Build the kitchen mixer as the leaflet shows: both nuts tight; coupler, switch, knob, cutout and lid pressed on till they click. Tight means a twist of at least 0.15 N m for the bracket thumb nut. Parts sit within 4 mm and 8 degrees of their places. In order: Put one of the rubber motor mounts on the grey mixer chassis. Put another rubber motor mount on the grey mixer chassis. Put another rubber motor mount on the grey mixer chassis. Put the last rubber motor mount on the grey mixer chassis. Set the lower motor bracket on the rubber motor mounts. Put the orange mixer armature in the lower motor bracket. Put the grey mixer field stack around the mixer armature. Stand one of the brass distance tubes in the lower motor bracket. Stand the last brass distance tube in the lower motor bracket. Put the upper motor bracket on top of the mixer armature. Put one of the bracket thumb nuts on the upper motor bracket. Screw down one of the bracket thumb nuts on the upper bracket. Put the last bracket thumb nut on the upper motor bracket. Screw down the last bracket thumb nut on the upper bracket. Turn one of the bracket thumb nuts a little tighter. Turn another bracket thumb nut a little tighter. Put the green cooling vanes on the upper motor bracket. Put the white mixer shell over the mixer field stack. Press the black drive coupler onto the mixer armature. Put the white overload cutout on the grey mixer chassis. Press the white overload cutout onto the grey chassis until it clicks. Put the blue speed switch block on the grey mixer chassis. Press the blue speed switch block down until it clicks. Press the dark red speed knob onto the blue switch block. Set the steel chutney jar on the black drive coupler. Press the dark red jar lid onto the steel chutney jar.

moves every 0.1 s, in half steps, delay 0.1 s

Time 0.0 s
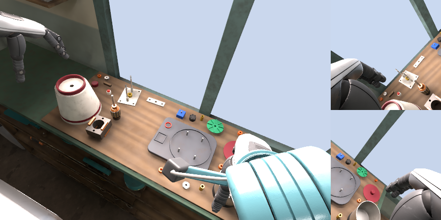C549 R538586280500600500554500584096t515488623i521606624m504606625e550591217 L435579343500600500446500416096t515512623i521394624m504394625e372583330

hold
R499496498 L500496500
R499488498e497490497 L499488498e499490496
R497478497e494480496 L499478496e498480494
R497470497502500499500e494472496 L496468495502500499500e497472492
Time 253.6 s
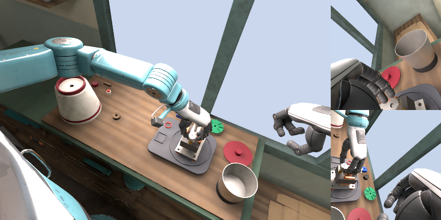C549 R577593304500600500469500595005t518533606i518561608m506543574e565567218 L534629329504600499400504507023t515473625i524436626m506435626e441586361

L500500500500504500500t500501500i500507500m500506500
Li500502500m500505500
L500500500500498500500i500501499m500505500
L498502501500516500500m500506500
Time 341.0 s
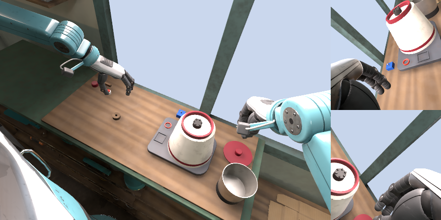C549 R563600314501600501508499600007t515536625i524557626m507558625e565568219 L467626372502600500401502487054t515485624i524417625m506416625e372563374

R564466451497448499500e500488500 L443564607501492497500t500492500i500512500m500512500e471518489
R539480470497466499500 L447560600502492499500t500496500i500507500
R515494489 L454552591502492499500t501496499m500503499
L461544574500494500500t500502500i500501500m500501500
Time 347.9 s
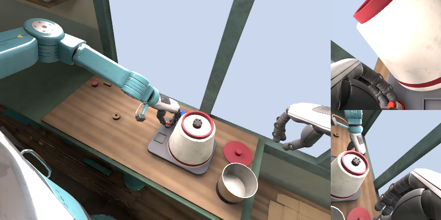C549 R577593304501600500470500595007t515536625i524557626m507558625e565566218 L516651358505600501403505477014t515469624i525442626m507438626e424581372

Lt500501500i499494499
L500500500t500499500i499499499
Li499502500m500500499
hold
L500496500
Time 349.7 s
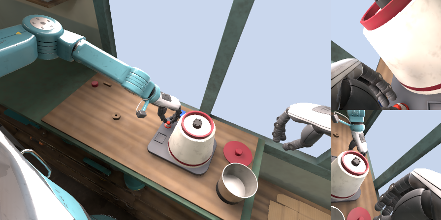C549 R577593304501600500470500595007t515536625i524557626m507558625e565566218 L517648358504600501403504477008t515465624i524442625m506442625e424579372

Lt500496500i500504500m500505500
Lt500496500i500504500m500505500
Lt500496500i500505500m500504500
Lt500496500
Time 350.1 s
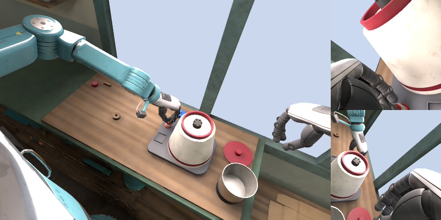C549 R577593304501600500470500595007t515536625i524557626m507558625e565566218 L517648358504600501403504477000t515460624i524447625m506448625e424579372

L500502500t500496499i499502499m500502499
L500504500t501491497i499504498m499505498
L500508500t501491497
L500508500t500497499i500502500m500502499
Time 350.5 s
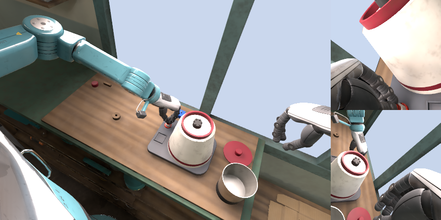C549 R577593304501600500470500595007t515536625i524557626m507558625e565566218 L517649358504600501403504477000t515458624i524449625m506450625e424579372

L500508500
L500510500t500495498i499503499m500502499
L500510500t501493498m500503499
Lt501494498
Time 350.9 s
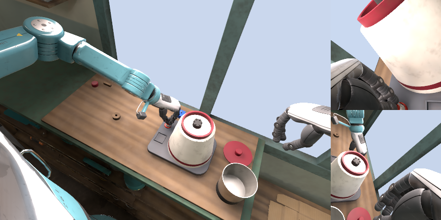C549 R577593303501600500470500595007t515536625i524557626m507558625e565566218 L517649358504600501403504477000t515458624i524450625m506450624e424580372

L498506501
L498500501
L500494500
L500492500t500493498i499503499
L500488500t500492498
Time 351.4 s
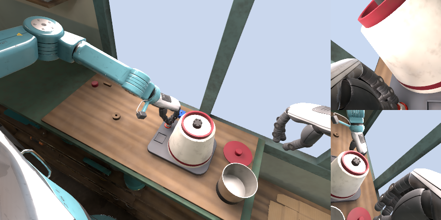C549 R577593304501600500470500595007t515536625i524557626m507558625e565566218 L517649358504600501403504477000t515458624i524450625m507450625e424580372

L500484500t501491497i499504499m499504498
L500484500t501490496i499505498
Lm499505498
Lt501489496i498506498m500505497
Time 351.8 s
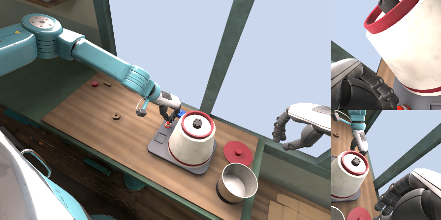C549 R577593304501600500470500595007t515536625i524557626m507558625e565566218 L517646358504600501403504477000t515457624i524450625m506450625e424578372

Lt501488496i498506498m500506497
Lt500495499i499503499m500502499
Lt500498500i499501500m500501500
Lt500499499i500501500m499500500
hold
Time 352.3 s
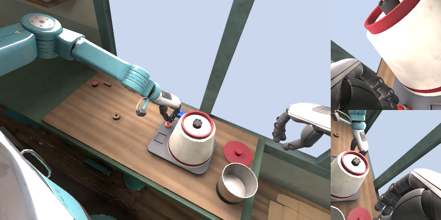C549 R577593304501600500470500595007t515536625i524557626m507558625e565566218 L517646358504600501403504477000t515458625i524449626m507450625e424578372

Li500501499
Lt500497499i499501499
Lt500496499i499501499m500501499
hold
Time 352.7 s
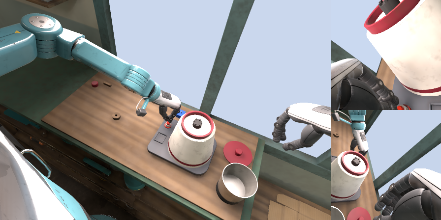C549 R577593304501600500470500595007t515536625i524557626m507558625e565566218 L517646358504600501403504477000t515459624i523452625m506450625e424578372

hold
Lm500501500
hold
L500498500
Lt501496498i501499500
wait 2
Lm500502499
R498504507t500497500i500503500m500503500 L496496499
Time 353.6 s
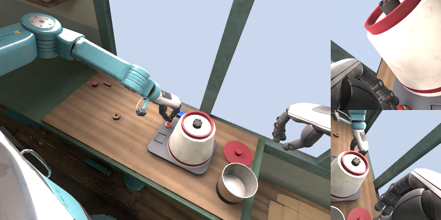C549 R577593304501600500470500595007t515536625i524557626m507558625e565566218 L517646358504600501403504477000t515459624i524452625m506450625e424578372

R490516533500508500500t500492500i500509500m500508500 L484480495m500501499e487480506
R480532566501516497500t500486500i500514500m500514500 L465456490499498503500i500498500
R469548597501522496500t500485500i500515500m500515500 L444430483
R463558616500526494500t500489500 L427412478499496503500t500496499
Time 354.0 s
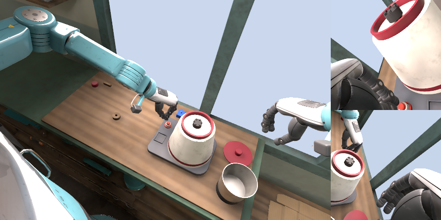C549 R574597313501600500477500597027t515526625i524568626m507568625e565566222 L512639356503600501403503476000t515459624i524452625m506450625e421574374

R459562625502528493500 L420400476499496503500
R455562625502530493500i500502500 L418394475499496503500i501498500e434430509
R449566620502530493500e479512602 L415392473499496504500
R441570614504532492500e471514604 L415394473499494504500
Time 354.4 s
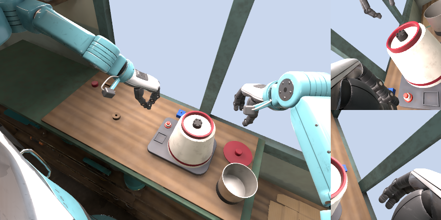C549 R566610338505600499497501600042t515518625i524575626m507575625e564570241 L495619351503600501404503474000t514459624i524452625m506450625e407563377

R430574606504534492500 L420400474
R420578594504536492500 L427410478499496503500
R412580584503538491500 L439422480
R408582573501536491500 L451440485499498504500
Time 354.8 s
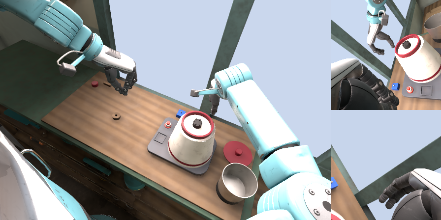C549 R551626359510600498521500598043t515518625i524576626m507576625e556574262 L479599346502600500405502470000t514459624i524452625m506450625e392551376

R417584561502532493500 L472466490
R436584549503526495500e432540567
R461578530503516495500e449536542 L502498499498500501500
R482564515e466532520
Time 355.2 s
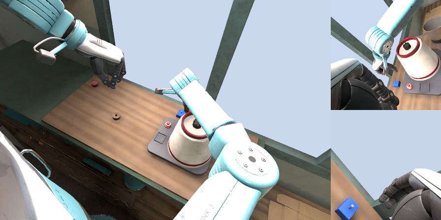C549 R535643371513599496541498591043t515518625i524576626m507576625e542583279 L474593345500600500405500470000t514459624i524452625m506450625e387547375

R493538504e485520505
Lt500497499
R500502500500502500500 L500502500
hold
